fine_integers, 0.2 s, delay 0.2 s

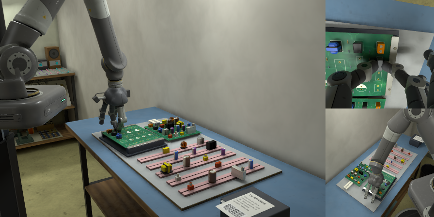R 299 329 865, -4 6 -100, -61 79 7, 4, tips 0 -15 175, 30 96 176, 0 13 177, -30 95 176. Base. Camera 580 -985 1301, -6 96 -27, 100 5 -3
29899,32868,86526,10003,-29589,-1079,438,0,-1473,17451,3034,9552,17576,0,1295,17750,-3034,9477,17603,0,0,0

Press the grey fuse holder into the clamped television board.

29868,32760,84726,9997,-29578,-1076,0,0,664,16418,3034,9513,17594,0,-2228,15755,-3034,9466,17611,-11,0,-2
